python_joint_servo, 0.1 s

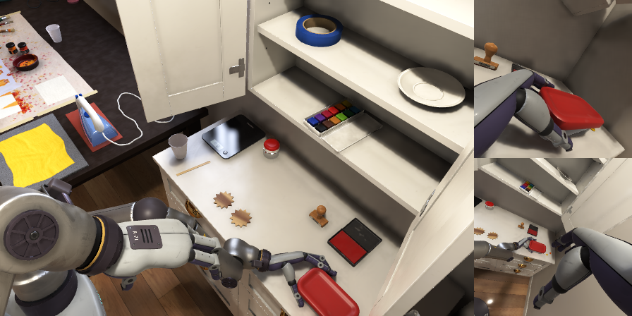R joints -55 -1 74 -44 99 46, 335 -205 530, 0 0 -100, 99 -14 0, 106, tips 16 -12 136, 28 115 137, 6 116 138, -18 116 134. L joints -27 78 73 -10 -40 58, 699 -218 42, 24 -91 -34, -97 -19 -18, 106, tips 16 13 136, 28 -115 137, 5 -116 138, -18 -116 134. Camera 317 -455 1043, 31 58 -75, 88 -47 0
right.servo_j([-0.960, -0.014, 1.289, -0.773, 1.730, 0.794])
right.gripper.move(0.106)
right.move_thumb(0.016, -0.012, 0.136)
right.move_index(0.028, 0.115, 0.137)
right.move_middle(0.006, 0.116, 0.138)
right.move_ring(-0.018, 0.116, 0.134)
left.servo_j([-0.477, 1.357, 1.283, -0.173, -0.702, 1.014])
left.gripper.move(0.106)
left.move_thumb(0.016, 0.013, 0.136)
left.move_index(0.028, -0.115, 0.137)
left.move_middle(0.005, -0.116, 0.138)
left.move_ring(-0.018, -0.116, 0.134)

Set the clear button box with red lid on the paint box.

left.servo_j([-0.477, 1.358, 1.281, -0.172, -0.702, 1.013])
left.gripper.move(0.104)
left.move_thumb(0.016, 0.006, 0.137)
left.move_index(0.028, -0.113, 0.138)
left.move_middle(0.005, -0.113, 0.138)
left.move_ring(-0.018, -0.113, 0.134)
